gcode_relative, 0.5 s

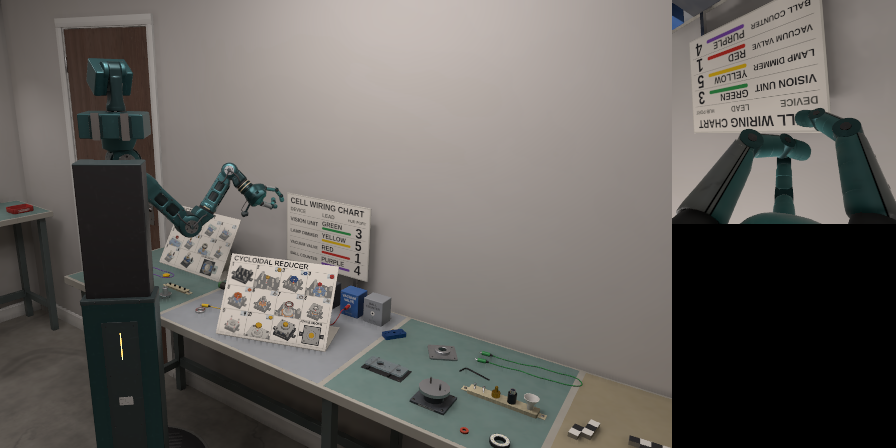R 269 -555 1261, 38 -79 -48, 86 11 50, 30, tips 0 22 125, 21 12 152, -20 12 153. Base. Camera -1897 -431 1805, 95 -16 -28, -16 -99 3

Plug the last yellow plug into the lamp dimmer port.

G91 G1 X-10.7 Y59.7 Z-90.5 A13.3 B8.0 C17.5 S29.6
